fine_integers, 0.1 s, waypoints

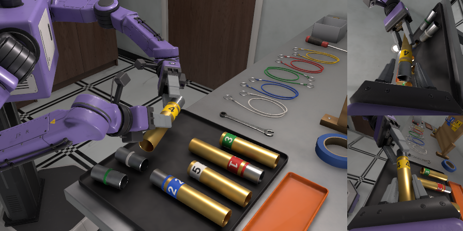R 418 -450 104, 71 49 -51, 71 -54 46, 38. L 468 -366 107, -12 -98 -18, -18 20 -96, 52. Camera 322 -1074 553, 17 81 -56, 98 -21 0
41837,-44956,10372,-22585,-14991,-15428,3762,46766,-36587,10663,870,-22689,18601,5181

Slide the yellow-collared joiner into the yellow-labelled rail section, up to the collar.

41759,-45329,10368,-22894,-14514,-15607,2761,47159,-34641,11187,1022,-22694,18657,5181
